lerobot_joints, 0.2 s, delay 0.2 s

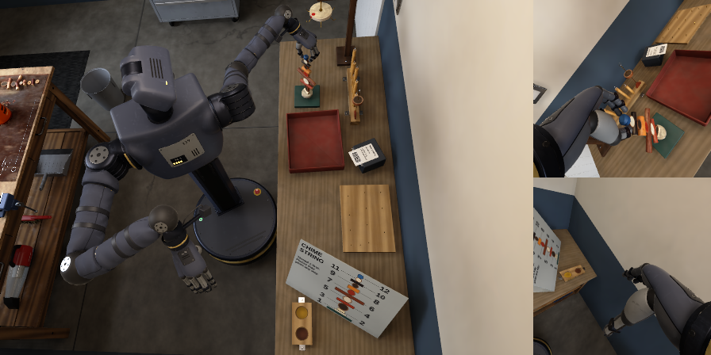R joints 93 31 -67 116 -115 105 -104, 496 -74 1363, 0 0 -100, 100 0 0, 96, tips 15 -12 123, 21 106 124, 4 106 125, -13 107 122, -28 104 102. L joints -53 10 115 72 79 -91 -69, -227 633 1093, 0 0 -100, -78 -63 0, 27, tips 16 -26 124, 23 -68 125, 6 -68 125, -10 -40 62, -21 -39 57. Torso joints 922. Camera 783 125 2424, -39 7 -92, 43 90 -12
{"right_j1.pos": 92.8, "right_j2.pos": 30.6, "right_j3.pos": -67.3, "right_j4.pos": 115.7, "right_j5.pos": -115.2, "right_j6.pos": 105.1, "right_j7.pos": -104.2, "right_grip.pos": 100, "right_thumb_x.pos": 14.9, "right_thumb_y.pos": -12.0, "right_thumb_z.pos": 123.1, "right_index_x.pos": 21.1, "right_index_y.pos": 105.6, "right_index_z.pos": 124.2, "right_middle_x.pos": 3.9, "right_middle_y.pos": 106.2, "right_middle_z.pos": 125.3, "right_ring_x.pos": -12.5, "right_ring_y.pos": 106.7, "right_ring_z.pos": 121.6, "right_little_x.pos": -28.1, "right_little_y.pos": 104.4, "right_little_z.pos": 102.2, "left_j1.pos": -52.5, "left_j2.pos": 10.2, "left_j3.pos": 114.8, "left_j4.pos": 71.9, "left_j5.pos": 78.8, "left_j6.pos": -90.6, "left_j7.pos": -68.7, "left_grip.pos": 28, "left_thumb_x.pos": 15.5, "left_thumb_y.pos": -26.1, "left_thumb_z.pos": 124.2, "left_index_x.pos": 23.3, "left_index_y.pos": -67.7, "left_index_z.pos": 125.0, "left_middle_x.pos": 5.8, "left_middle_y.pos": -68.2, "left_middle_z.pos": 124.9, "left_ring_x.pos": -10.0, "left_ring_y.pos": -40.3, "left_ring_z.pos": 62.3, "left_little_x.pos": -21.3, "left_little_y.pos": -38.9, "left_little_z.pos": 56.6, "t1.pos": 922.2}

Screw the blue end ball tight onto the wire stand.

{"right_j1.pos": 92.8, "right_j2.pos": 30.5, "right_j3.pos": -67.4, "right_j4.pos": 115.8, "right_j5.pos": -115.3, "right_j6.pos": 105.1, "right_j7.pos": -104.1, "right_grip.pos": 100, "right_thumb_x.pos": 14.9, "right_thumb_y.pos": -12.0, "right_thumb_z.pos": 123.1, "right_index_x.pos": 21.1, "right_index_y.pos": 105.6, "right_index_z.pos": 124.2, "right_middle_x.pos": 3.9, "right_middle_y.pos": 106.2, "right_middle_z.pos": 125.3, "right_ring_x.pos": -12.6, "right_ring_y.pos": 106.7, "right_ring_z.pos": 121.6, "right_little_x.pos": -28.2, "right_little_y.pos": 104.3, "right_little_z.pos": 102.2, "left_j1.pos": -42.5, "left_j2.pos": 2.0, "left_j3.pos": 116.3, "left_j4.pos": 94.2, "left_j5.pos": 52.9, "left_j6.pos": -77.8, "left_j7.pos": -20.3, "left_grip.pos": 28, "left_thumb_x.pos": 16.1, "left_thumb_y.pos": -26.2, "left_thumb_z.pos": 124.3, "left_index_x.pos": 23.3, "left_index_y.pos": -67.8, "left_index_z.pos": 124.9, "left_middle_x.pos": 5.8, "left_middle_y.pos": -68.3, "left_middle_z.pos": 124.9, "left_ring_x.pos": -10.0, "left_ring_y.pos": -40.3, "left_ring_z.pos": 64.8, "left_little_x.pos": -21.2, "left_little_y.pos": -38.8, "left_little_z.pos": 58.2, "t1.pos": 923.4}
